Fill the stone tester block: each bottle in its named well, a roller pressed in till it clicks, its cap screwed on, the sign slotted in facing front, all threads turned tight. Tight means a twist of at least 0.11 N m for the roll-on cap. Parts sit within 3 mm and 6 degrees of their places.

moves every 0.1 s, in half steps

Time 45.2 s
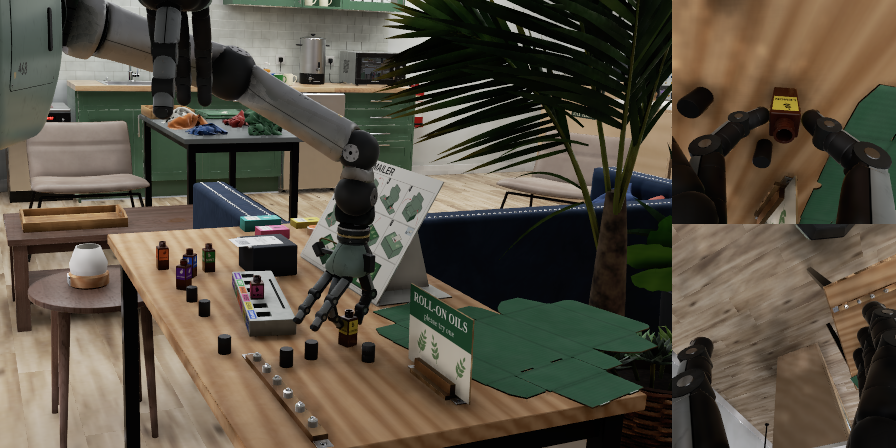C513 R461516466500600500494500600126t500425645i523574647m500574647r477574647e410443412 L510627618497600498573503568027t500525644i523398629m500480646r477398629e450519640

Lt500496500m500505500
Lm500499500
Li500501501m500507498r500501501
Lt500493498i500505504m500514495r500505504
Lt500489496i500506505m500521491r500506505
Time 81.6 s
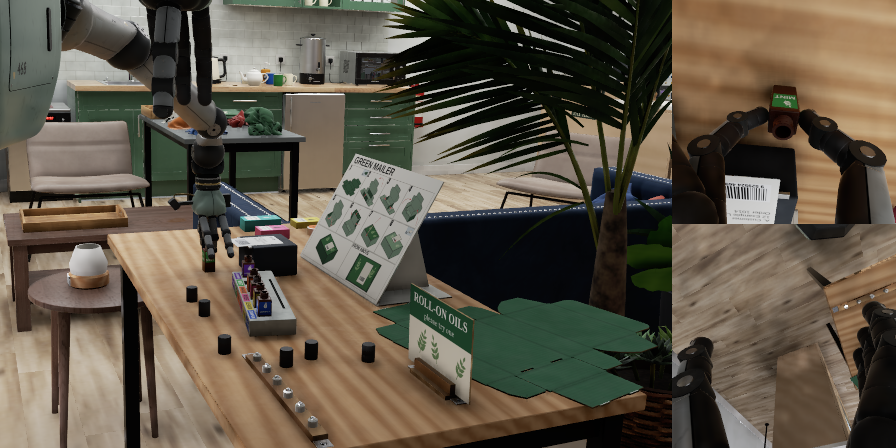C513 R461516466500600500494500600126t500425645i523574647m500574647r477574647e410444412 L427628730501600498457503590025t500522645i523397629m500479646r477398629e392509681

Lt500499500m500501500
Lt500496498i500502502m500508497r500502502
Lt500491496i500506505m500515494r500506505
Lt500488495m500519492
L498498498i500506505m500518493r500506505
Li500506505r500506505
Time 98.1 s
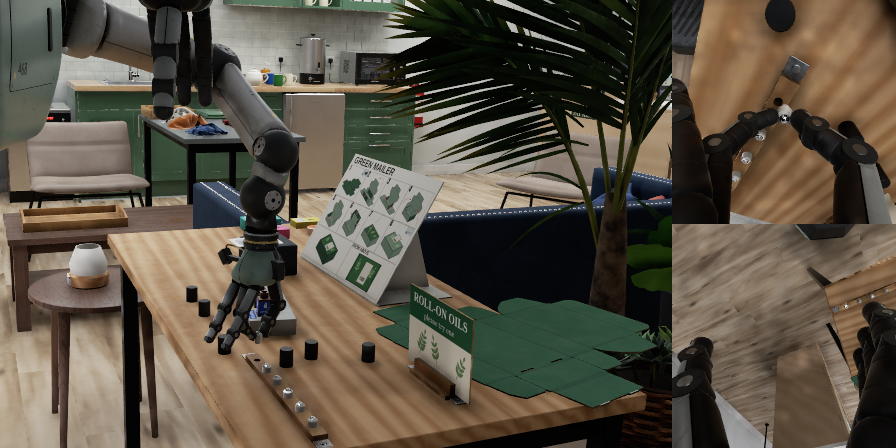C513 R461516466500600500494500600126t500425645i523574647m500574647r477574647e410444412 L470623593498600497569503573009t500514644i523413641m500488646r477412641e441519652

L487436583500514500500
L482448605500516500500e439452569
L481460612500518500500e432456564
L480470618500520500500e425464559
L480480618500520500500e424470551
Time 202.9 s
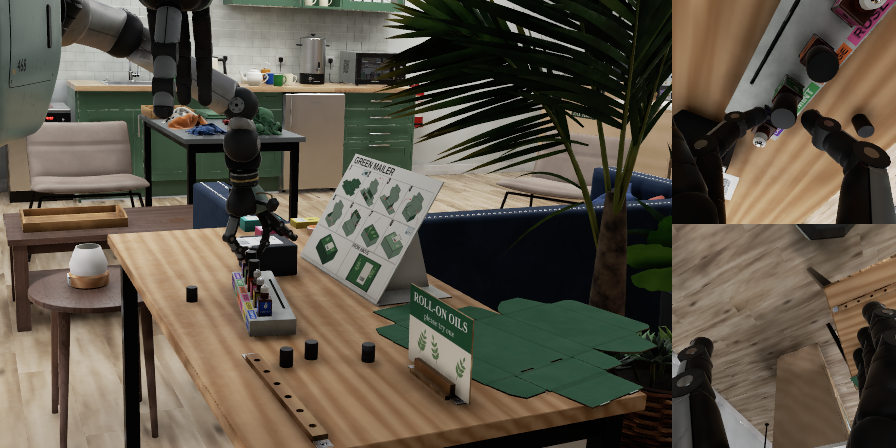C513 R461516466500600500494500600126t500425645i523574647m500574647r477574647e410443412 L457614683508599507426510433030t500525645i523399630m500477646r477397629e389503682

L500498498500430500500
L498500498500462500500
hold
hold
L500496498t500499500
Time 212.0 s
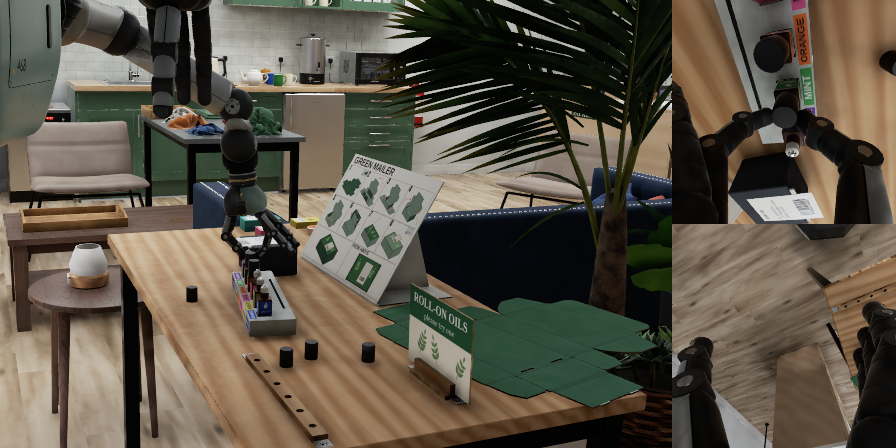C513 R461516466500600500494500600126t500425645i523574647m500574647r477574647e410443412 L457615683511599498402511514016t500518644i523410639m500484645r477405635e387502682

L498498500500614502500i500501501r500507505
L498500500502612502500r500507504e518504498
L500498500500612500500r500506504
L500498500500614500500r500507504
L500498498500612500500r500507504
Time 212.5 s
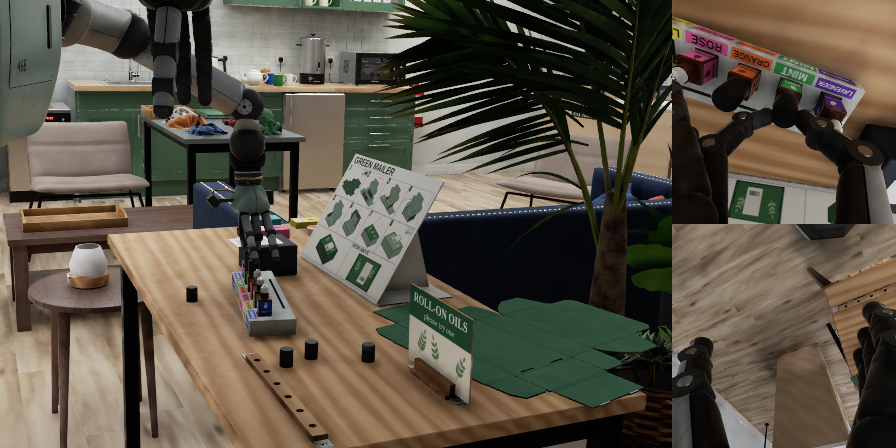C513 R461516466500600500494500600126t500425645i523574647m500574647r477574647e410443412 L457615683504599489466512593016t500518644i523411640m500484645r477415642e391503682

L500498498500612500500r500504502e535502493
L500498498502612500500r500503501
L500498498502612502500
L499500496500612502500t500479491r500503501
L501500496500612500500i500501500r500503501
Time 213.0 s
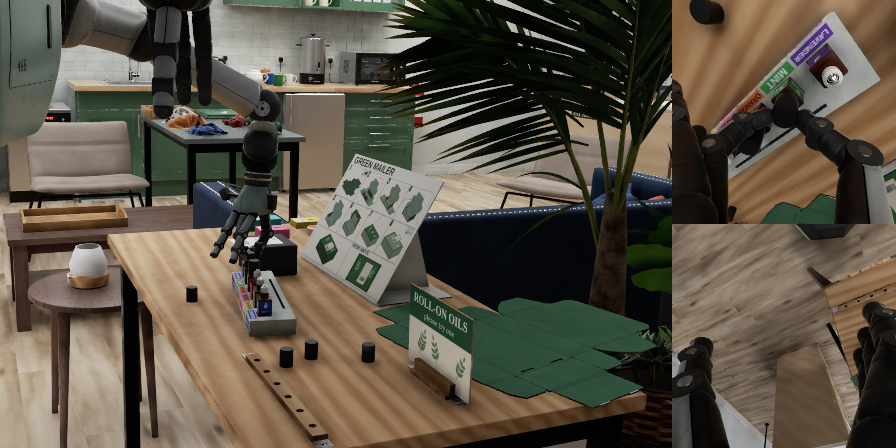C513 R461516466500600500494500600126t500425645i523574647m500574647r477574647e410443412 L458615683493599490558512581016t500518644i523411640m500484645r477420644e400505680

L500498498502612500500
L497498496502608500500
L497498496500578500500i500504502
L498498498500548502500i500506503
L498498498500534502500t500482492i500507504m500527487r500501501
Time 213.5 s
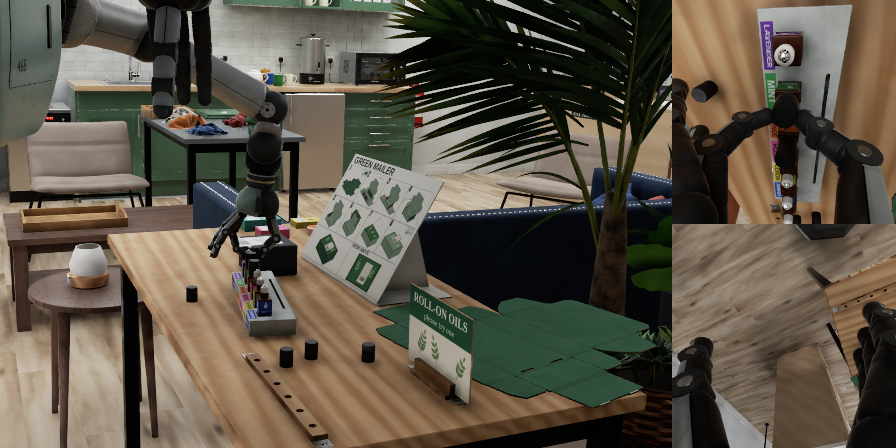C513 R461516466500600500494500600126t500425645i523574647m500574647r477574647e410443412 L458616683489599498599511513016t500518644i523415642m500484645r477422645e403505679

L500498498500530500500t500488496i500506503m500519493r500502501
L499498496500530500500t500492497i500505502m500513495
L498498498500530500500i500503501m500514495
L498498498500530500500i500502501e508492499
L498498498500532500500t500491497r500499500
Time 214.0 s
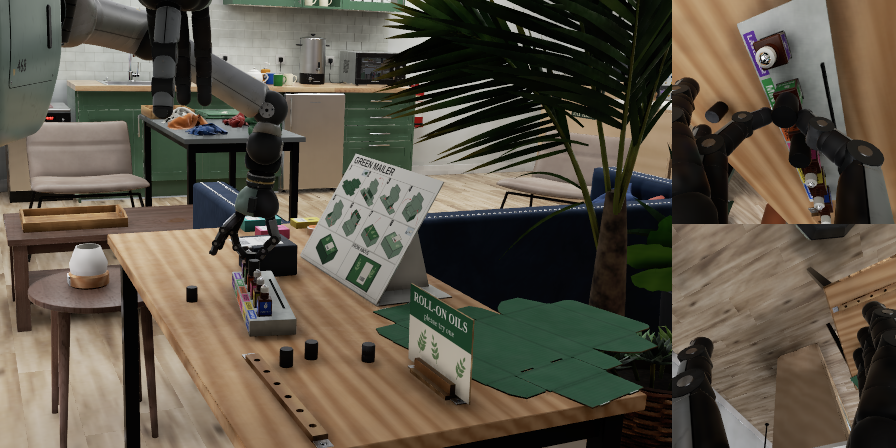C513 R461516466500600500494500600126t500425645i523574647m500574647r477574647e410443412 L458615683489599502598512484018t500519644i523422645m500483646r477424646e404504679

L500500498500532500500
L498500498500530500500
L498498498500530500500
L498498498500530500500
L498500498500530500500
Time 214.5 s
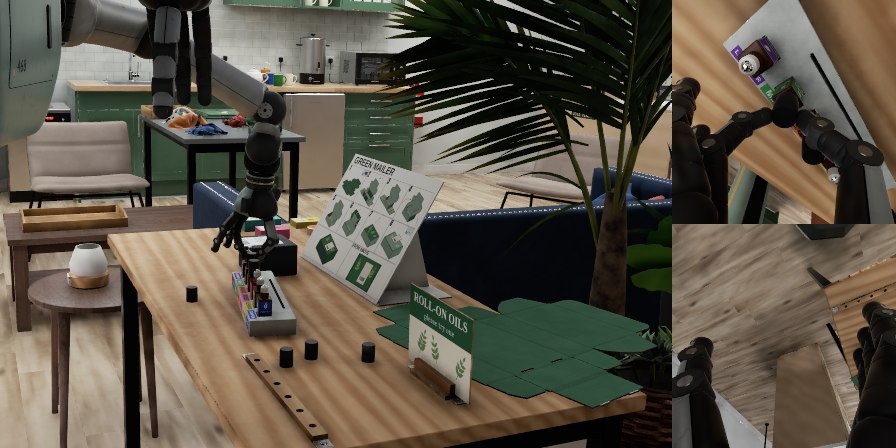C513 R461516466500600500494500600126t500425645i523574647m500574647r477574647e410443412 L458615683489599505589512456018t500519644i523423646m500483646r477422645e404503679

L498500498500532500500
L498498498502532500500
L498498498502530498500t500488496m500518493
L498498498500520500500t500490497m500516494
L498498498500508500500t500487495m500519492
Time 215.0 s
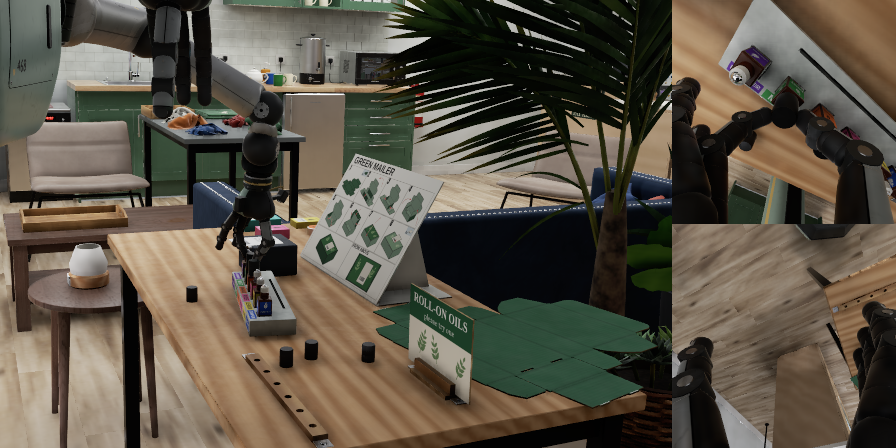C513 R461516466500600500494500600126t500425645i523574647m500574647r477574647e410443412 L458616683491599508574512433018t500519644i523423646m500483646r477422645e403503679

Lt500485494m500523490
Lt500483493m500526488
Lt500481492m500529486
Lt500479490m500532483
L498498498500504500500
L500498498498516500500
L500498498498528500500
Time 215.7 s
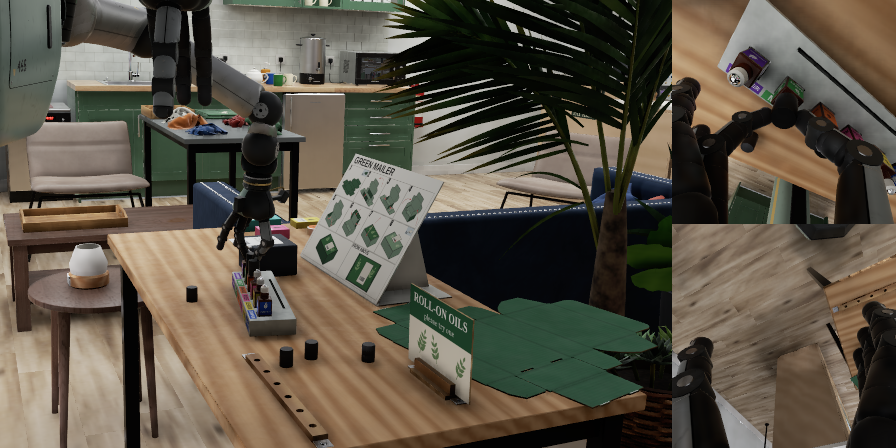C513 R461516466500600500494500600126t500425645i523574647m500574647r477574647e410443412 L458616682492599508570511429017t500518644i523423646m500483646r477422645e402502679

L500498498500534500500
L498498498500532500500
L498498498500522500500
L500498498500514500500
L500498498500508498500
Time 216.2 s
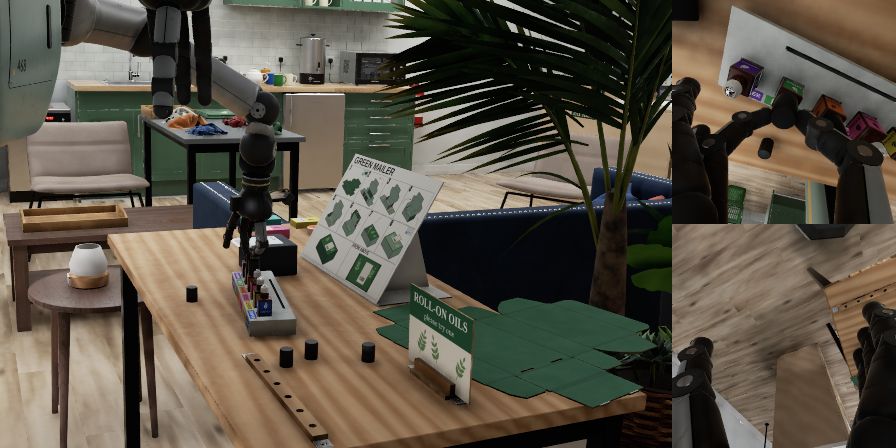C513 R461516466500600500494500600126t500425645i523574647m500574647r477574647e410443412 L458616682494599509552511415017t500518644i523423646m500483646r477422645e401502680

hold
hold
L500498498502516500500
L500498498502530500500
L498498498500528500500
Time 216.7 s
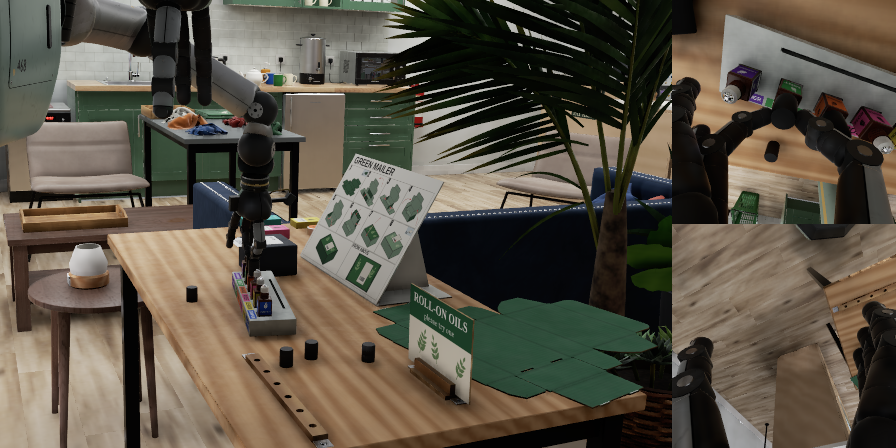C513 R461516466500600500494500600126t500425645i523574647m500574647r477574647e410443412 L458616682496599510541511410017t500518644i523423646m500483646r477422645e400502680

L498498498500516500500
L498498498500508500500
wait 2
Lt500485494m500525489
Lt500495498m500509497
L500498498500502500500t500501500m500500501
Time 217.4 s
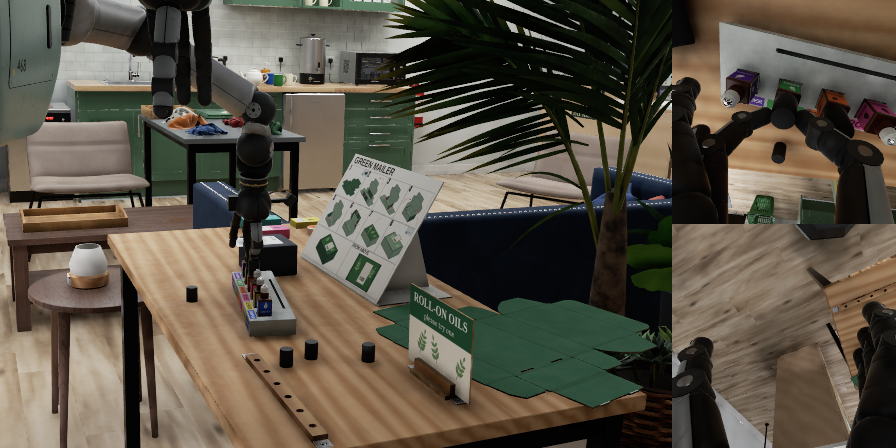C513 R461516466500600500494500600126t500425645i523574647m500574647r477574647e410443412 L458616682496599510534511407018t500519644i523423646m500483646r477422645e400502680

Lm500499500
L498498498500504500500t500501500
L498496498m500500499
L498492500500500500500t500503500m500498499
L496486499500494500500t500508500i500492496m500493499r500492496
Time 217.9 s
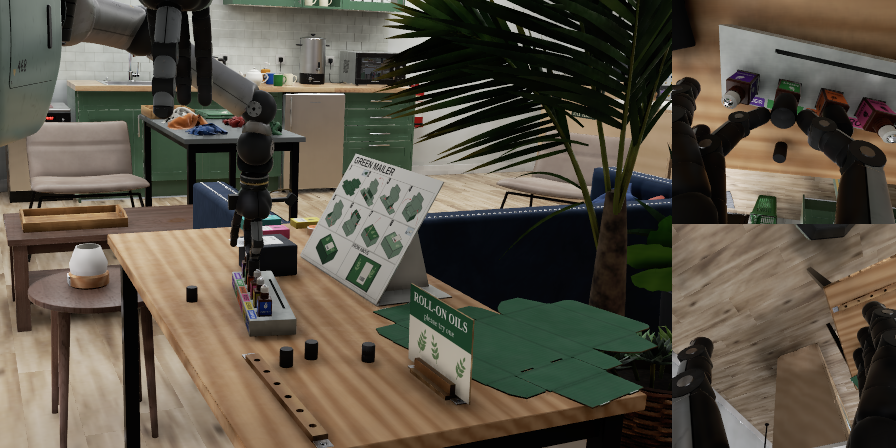C513 R461516466500600500494500600126t500425645i523574647m500574647r477574647e410443412 L458615682496599510533511406024t500521644i523422645m500480646r477422645e399502680

L483480494500484500500t500512501i500486492m500489500r500486492
L468480488500472500500t500513501i500486492m500488501r500483489
L445500481500452498500t500509501i500487491r500487491
L424522476498436498500t500505500i500488491m500496500r500489492
L416534475498430498500i500490492r500492494
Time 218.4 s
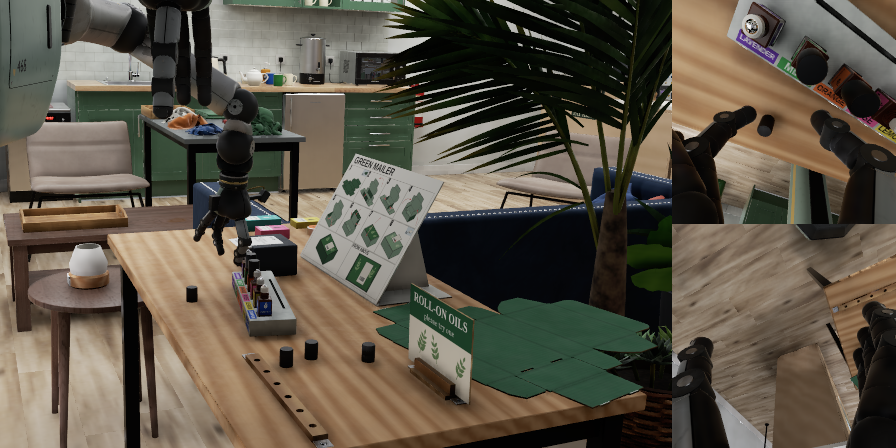C513 R461516466500600500494500600126t500425645i523574647m500574647r477574647e410443412 L444616678493600507569510428049t500534645i523403633m500467647r477402633e391501682

L420536477498430498500
L429534479498438498500r500497497
L441528482500448498500i500498499
L458520486500464498500
L475510491500480498500
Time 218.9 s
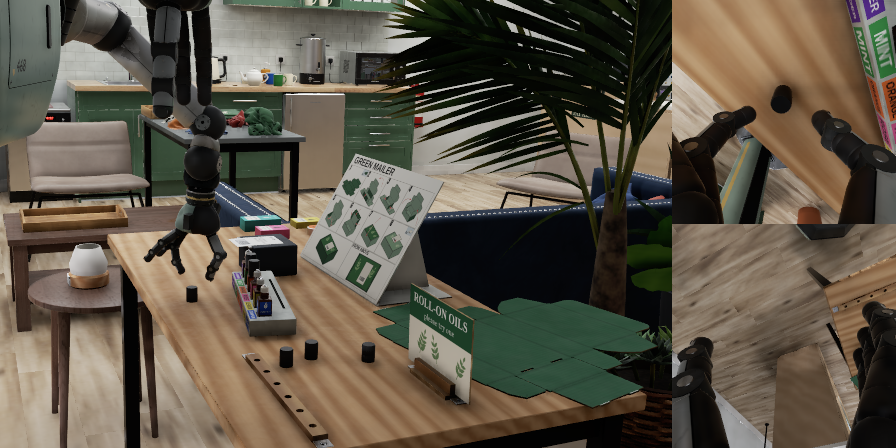C513 R461516466500600500494500600126t500425645i523574647m500574647r477574647e410443412 L428624673492600503594508468050t500535645i523397629m500467646r477398629e382500683

L487504496500490500500
hold
hold
hold
L498508498t500498500m500501500
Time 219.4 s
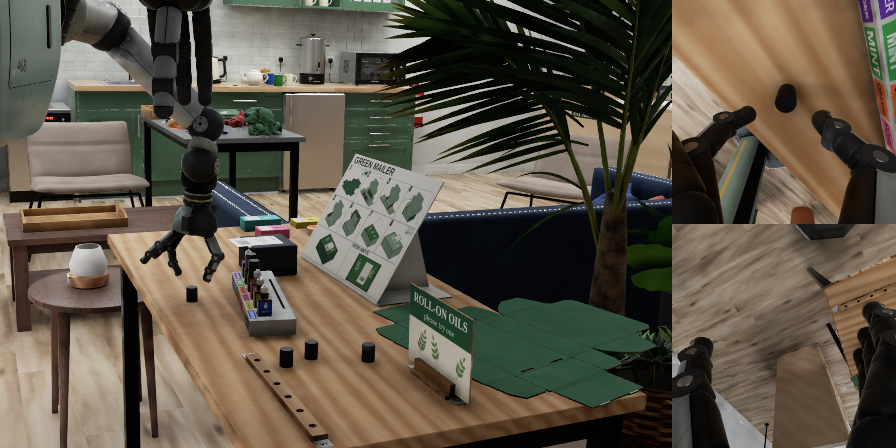C513 R461516466500600500494500600126t500425645i523574647m500574647r477574647e410443412 L428625673492600503595508471050t500535645i523397629m500467646r477398629e382500683

L496520499t500495500m500505500
L496524499
L498522498500500498500t500495500m500505500
L500518500t500495500m500505500
L498514498t500495500m500505500
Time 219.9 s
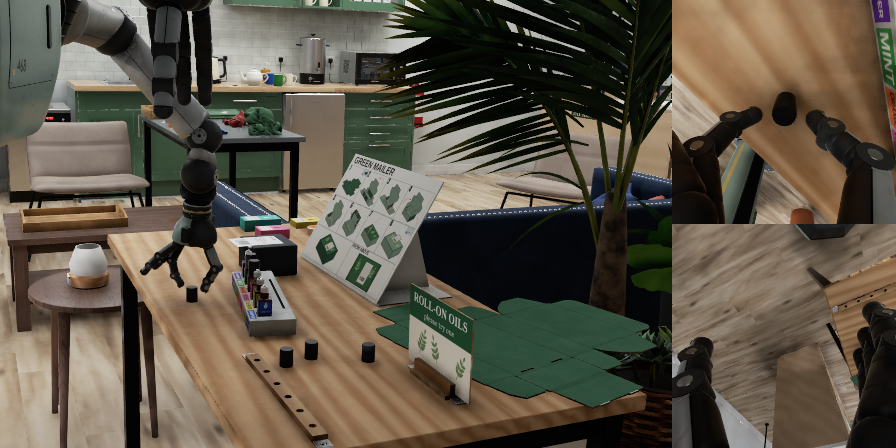C513 R461516466500600500494500600126t500425645i523574647m500574647r477574647e410443412 L428631673493600502595508471037t500528645i523397629m500474646r477398629e385502682

L498510498t500495500m500505500
L498506500t500495500m500505500
Lt500495500m500505500
L498500498t500495500m500504500
Lt500495500m500504500
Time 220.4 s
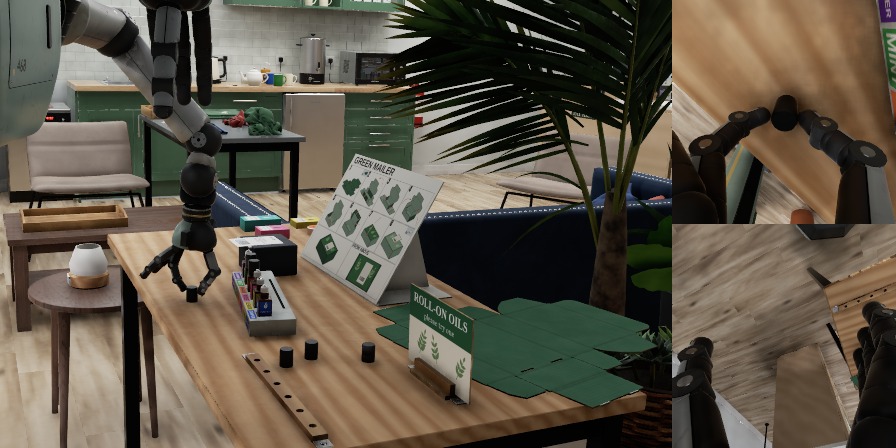C513 R461516466500600500494500600126t500425645i523574647m500574647r477574647e410443412 L427633673493600502595508471025t500522645i523397629m500480646r477398629e386503682

Lt500495500m500504500
Lt500495500m500505500
L500498498t500497499m500506498
Lt500491496i500503503m500515494r500502502
Lt500485493i500506505m500524488r500504504
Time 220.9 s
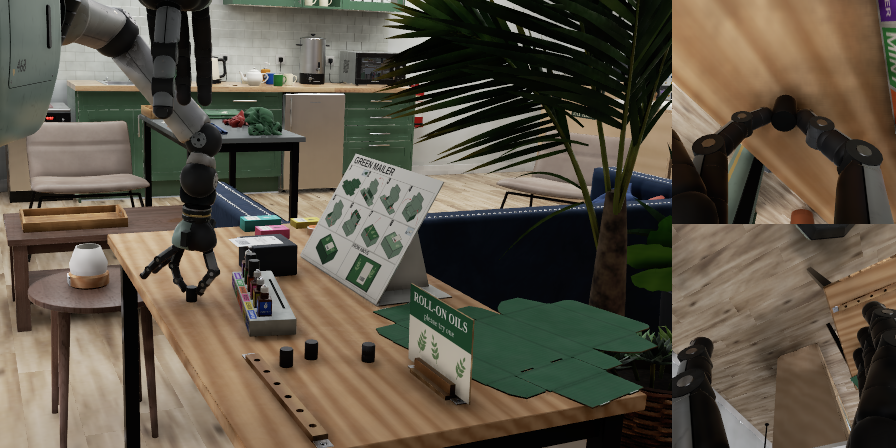C513 R461516466500600500494500600126t500425645i523574647m500574647r477574647e410443412 L427633673493600502595508471018t500519645i523399630m500483646r477399630e386503682

Lt500484493i500506505m500524489r500506505
Lt500484493i500506505m500525489r500506505
L498496498i500506505m500524489r500506505
L498488498i500506505r500507505
L502476502500496500500i500506504r500507504
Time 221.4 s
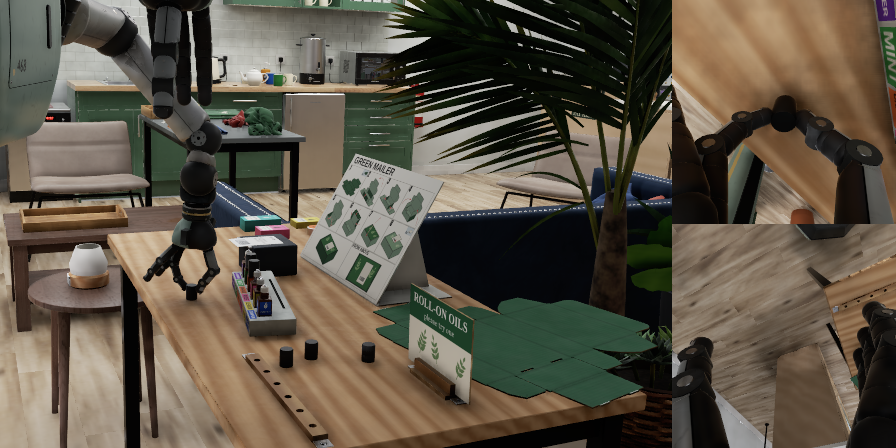C513 R461516466500600500494500600126t500425645i523574647m500574647r477574647e410443412 L428631673493600502595508471017t500518644i523408638m500483646r477408637e385503682

L512458511500482500500r500507504
L523444519500464500500i500503502r500507504
L539438531500446500500i500504503r500507504
L548442542500432500500
L555448545500424500500i500501501r500506503
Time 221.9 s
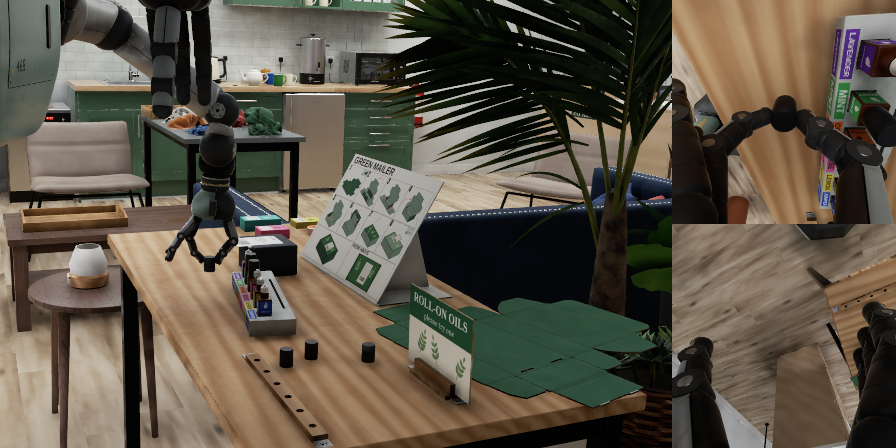C513 R461516466500600500494500600126t500425645i523574647m500574647r477574647e410443412 L437616682493600499598507518017t500518644i523413642m500483646r477418643e383500683

L555454545500424500500i500498499r500505503
L552460543500426500500
L550464544500426500500e540496499
L544474538500434500500
L541482533502444500500
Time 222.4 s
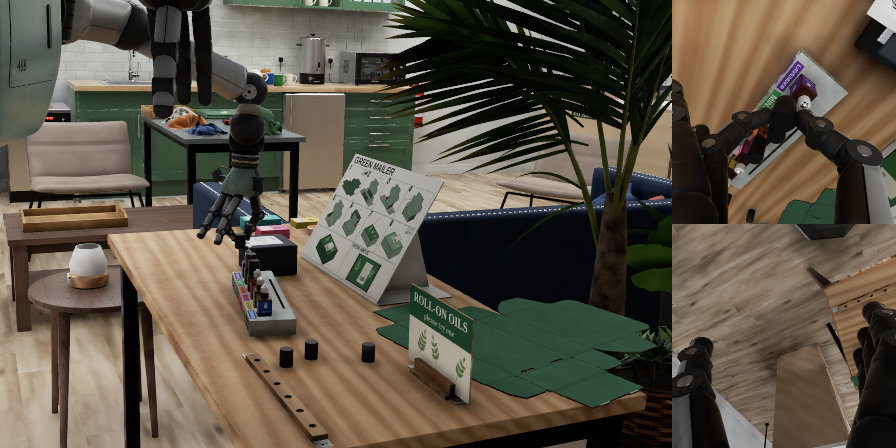C513 R461516466500600500494500600126t500425645i523574647m500574647r477574647e410443412 L451607693495600494565508576017t500518644i523411640m500483646r477422645e392499682

L523496521502462500500
L512502511502478500500
L505502503
L500498500500498498500
hold
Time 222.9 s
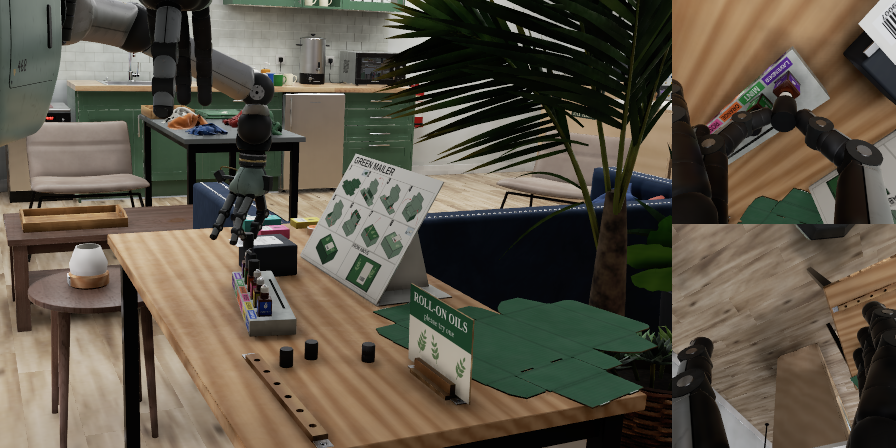C513 R461516466500600500494500600126t500425645i523574647m500574647r477574647e410443412 L455608696496600493553508585017t500518644i523411640m500483646r477422645e395500681

hold
hold
L499502496
L501506494
L499508496
L498508498
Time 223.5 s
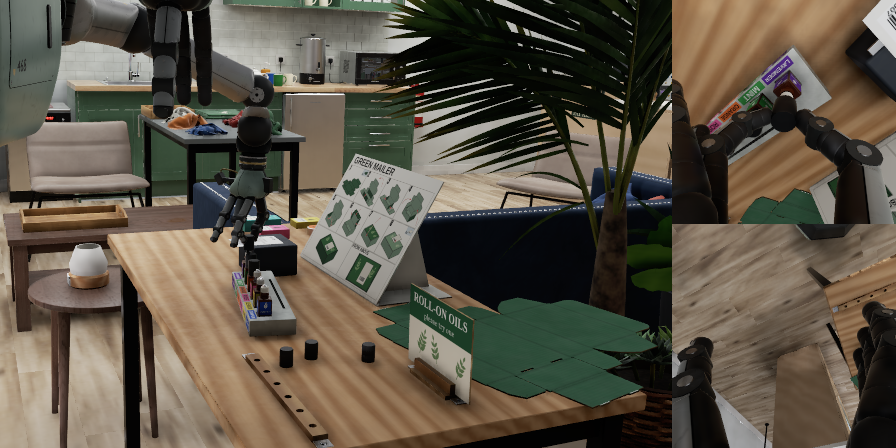C513 R461516466500600500494500600126t500425645i523574647m500574647r477574647e410443412 L455609695496600493553508584017t500518644i523411640m500483646r477422645e396500681

L498508498
L498508498
L498508498
L498508498
L498506498
